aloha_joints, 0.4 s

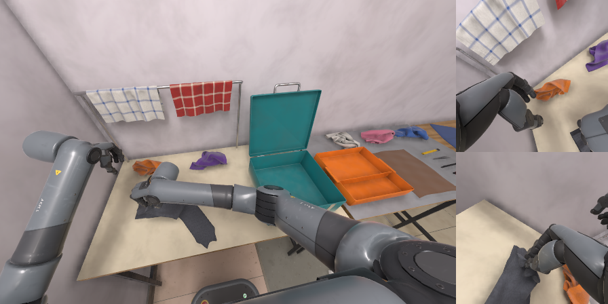R joints 50 1 -66 74 49 -46 -6, 481 268 82, 2 13 -99, 20 97 13, 0, tips 15 36 125, 24 49 124, 6 50 126, -13 47 121. L joints 13 38 0 116 31 -87 21, 572 341 237, 0 0 -100, -100 -2 0, 40, tips 17 -18 124, 26 -75 125, 6 -75 125, -15 -75 121. Torso joints 724. Base. Head -10 45. Camera 130 -14 681, 70 -12 -71, -17 -98 0
[0.236, 0.665, -0.008, 2.027, 0.550, -1.527, 0.358, 0.42, 0.017, -0.018, 0.124, 0.026, -0.075, 0.125, 0.006, -0.075, 0.125, -0.015, -0.075, 0.121, 0.871, 0.015, -1.147, 1.289, 0.862, -0.803, -0.099, 0.00, 0.015, 0.036, 0.125, 0.024, 0.049, 0.124, 0.006, 0.050, 0.126, -0.013, 0.047, 0.121, 0.724, 0.000, 0.000, 0.000, -0.174, 0.786]

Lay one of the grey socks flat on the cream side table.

[0.234, 0.664, -0.009, 2.026, 0.549, -1.525, 0.358, 0.42, 0.016, -0.019, 0.124, 0.026, -0.075, 0.125, 0.006, -0.075, 0.125, -0.015, -0.076, 0.121, 0.976, -0.047, -1.244, 1.084, 1.081, -0.657, -0.249, 0.00, 0.019, 0.057, 0.118, 0.023, 0.038, 0.121, 0.006, 0.043, 0.123, -0.012, 0.047, 0.121, 0.725, 0.000, 0.000, 0.000, -0.173, 0.786]
